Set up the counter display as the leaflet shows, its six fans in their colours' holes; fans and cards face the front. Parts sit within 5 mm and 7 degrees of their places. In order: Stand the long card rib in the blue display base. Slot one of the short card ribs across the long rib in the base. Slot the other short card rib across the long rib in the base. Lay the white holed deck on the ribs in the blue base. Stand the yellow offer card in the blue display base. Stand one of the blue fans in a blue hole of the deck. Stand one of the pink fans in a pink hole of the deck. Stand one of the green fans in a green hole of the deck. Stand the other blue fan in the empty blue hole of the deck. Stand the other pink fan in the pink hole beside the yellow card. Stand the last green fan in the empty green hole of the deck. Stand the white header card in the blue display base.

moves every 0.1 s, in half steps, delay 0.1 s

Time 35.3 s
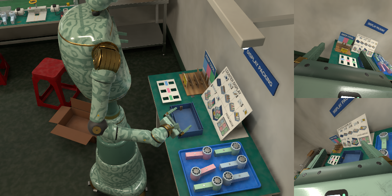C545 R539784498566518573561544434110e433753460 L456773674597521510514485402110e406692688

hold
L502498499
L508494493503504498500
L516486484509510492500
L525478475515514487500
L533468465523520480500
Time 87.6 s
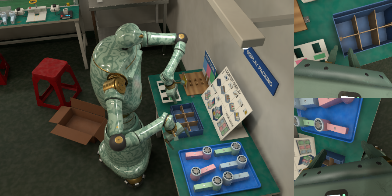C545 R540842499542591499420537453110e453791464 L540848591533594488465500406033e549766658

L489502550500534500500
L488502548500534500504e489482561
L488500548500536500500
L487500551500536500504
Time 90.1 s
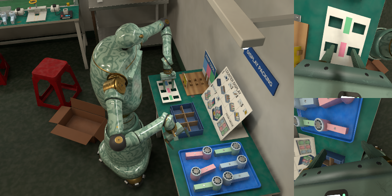C545 R540842499542591499420536453110e453791464 L530863634505594466401499484048e523771713

L499520503
hold
hold
L499498498502500499484
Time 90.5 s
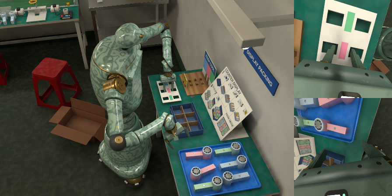C545 R540842499542591499420536452110e453791464 L530868634504594466401499484048e522775713

hold
hold
L500500500500500500494
hold
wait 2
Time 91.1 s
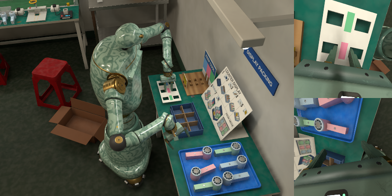C545 R540842499542591499420536452110e453791464 L530868634505594467401499484035e523775713

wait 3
L500476500e486498515
L500448500
L499428498
L503422489
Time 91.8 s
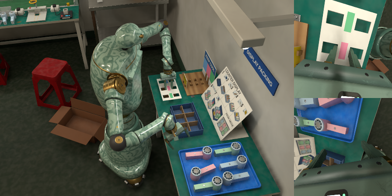C545 R540842499542591499420537452110e454791464 L530860634505594467401500484035e520774715

L513434465
L521456440
L530480419500498500500
L534498405e577504413
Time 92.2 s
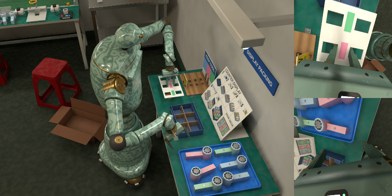C545 R540842499542591499420536453110e453791464 L534848624505594467401500484035e524769712

L536506401e570508405
L536506401e557512406
L535506402e547514404
L536506401e538516405
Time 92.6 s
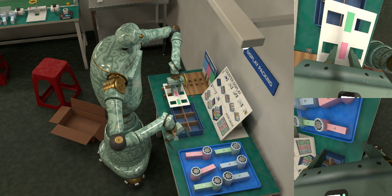C545 R540842499542591499420536452110e454791464 L541849603505594467401499483035e540771691

L536508401498498497500e530516407
L534508405e522514409
L529514417e514516419
L522522433
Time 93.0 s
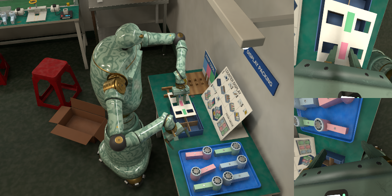C545 R540842499542591499420536452110e454791464 L549851581506594467402500483035e547774670

L514526448
L511526462
L505516481
hold
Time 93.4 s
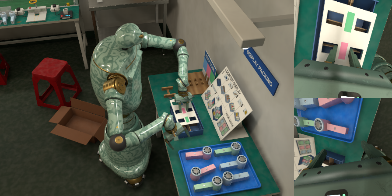C545 R540842499542591499420536453110e454791464 L552856570506594467402501483035e548779657

hold
hold
hold
L507502480499500498500
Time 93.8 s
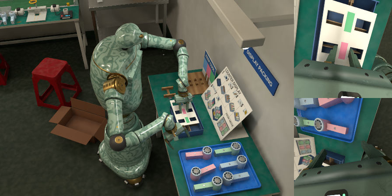C545 R540842499542591499420536452110e453791464 L552856570507594467402501483035e548779657

L514502460497500495500
L518502455497500495500
L514502460497500495500
L508500477
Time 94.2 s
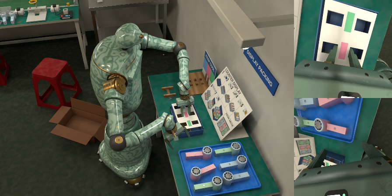C545 R540842498542591499420536453110e453791464 L555857562509593465402503483035e547780651

hold
hold
hold
hold
L500502500500500496500
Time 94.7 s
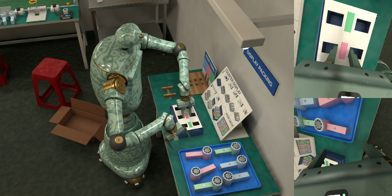C545 R540842499542591499420536452110e453791464 L556857560510593465402504483035e547781648

L500504500498502492500
L497504499
L498504501
L495502503
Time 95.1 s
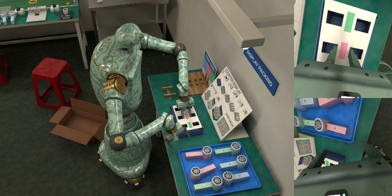C545 R540842499542591499420536453110e453791464 L556858560513592464402508484035e547781648

L494500506
L494500506
hold
L498502501501500502500
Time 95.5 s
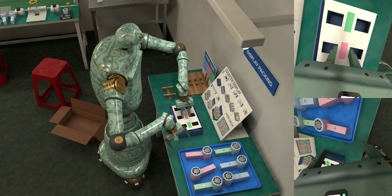C545 R540842499542591499420536453110e453791464 L555858561513592464402507483035e547782649

L500504500502500503500
L500506500501500506500
L499508498502500508500
L500508500504500507500
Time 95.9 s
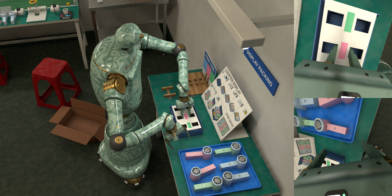C545 R540842499542591499420536453110e453791464 L555860561510593465401505483035e547782648

L498508501504500507500
L498506501
L498504501
L500502500
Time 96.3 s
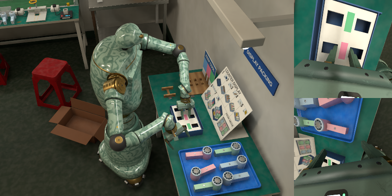C545 R540842499542591499420536453110e453791464 L555861561506594467401500484035e546783647

hold
hold
hold
L500500500499500498512
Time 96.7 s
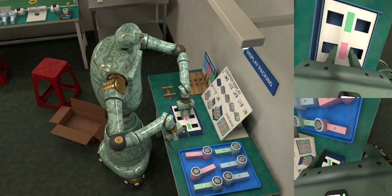C545 R540842499542591499420536453110e453791464 L555862561506594467401500484035e546784647

hold
hold
hold
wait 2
L500474500
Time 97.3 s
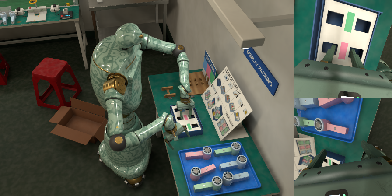C545 R540842499542591499420536453110e453791464 L555862561506594466401501484047e546784647

L500450504
L497440520
L498442538500500500497
L500458564498500501500
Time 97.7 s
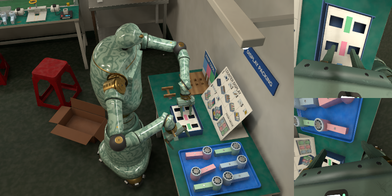C545 R540842498542591499420537453110e453791464 L555853563507594466401501483047e548778650

L500476590498500501497
L499486599498500501500
L498488602498500501500
L500488601498502501500e475482599
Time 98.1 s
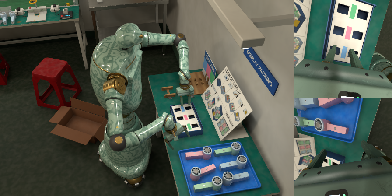C545 R540842499542591499420537452110e453791464 L555846580507593465401501483041e547773669

L500488601498502501495e468478598
L498488602498500501500
L500488601497500499500
L500488601
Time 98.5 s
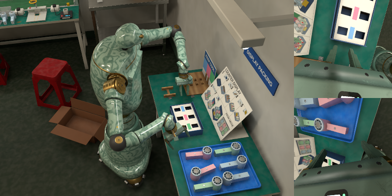C545 R540842499542591499420537453110e453791464 L555843603506593463401500483036e540769691

L500486601498500501495
L500486601498500501500
L498488602
L498488602498500501500
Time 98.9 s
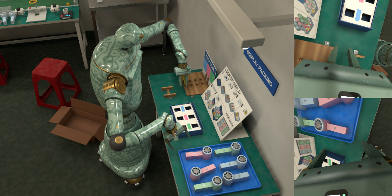C545 R540842499542591499420537453110e453791464 L555840625507592461401500483031e526767711

L500490598498500501496
L504492597498500501500
L507498590
L518514568499502498500
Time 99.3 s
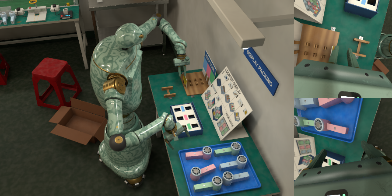C545 R540842499542591499420537453110e453791464 L555838647506591459401500483027e508766724

L527528544
L530532524
L526528510e522496490
L515516506e517498490
